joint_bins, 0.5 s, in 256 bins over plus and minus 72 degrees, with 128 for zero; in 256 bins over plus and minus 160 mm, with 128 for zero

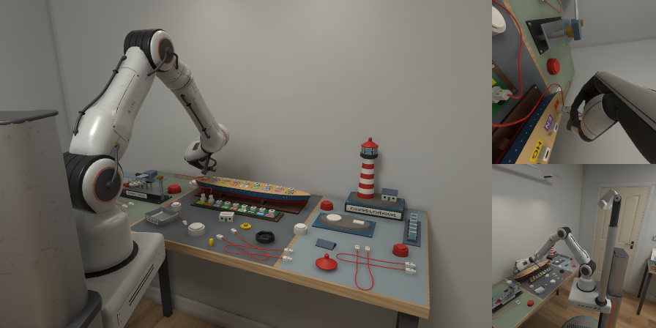R joints 18 37 102 88 46 161, 786 -87 96, 69 -19 -70, 34 93 9, 0, tips 24 57 154, 27 74 156, 9 64 91, -15 60 81, -31 59 74. Torso joints 554. Base. Camera -574 -410 534, 95 11 -29, 11 -99 -2

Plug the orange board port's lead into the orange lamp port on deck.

128 128 128 128 128 128 12 127 116 132 126 142 132 128 126 138 128 126 134 128 126 134 129 128 128 128
